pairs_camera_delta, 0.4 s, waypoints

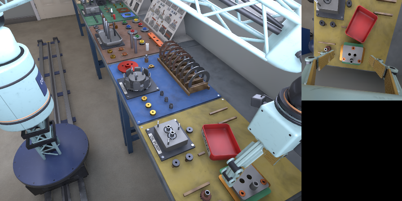R 277 189 530, -2 71 70, 92 -27 30, 144. Camera 584, 0 -72 -69

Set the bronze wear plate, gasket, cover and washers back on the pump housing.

position x=+5 y=+46 z=+39 rotation rx=-0.7 ry=+0.5 rz=-1.4
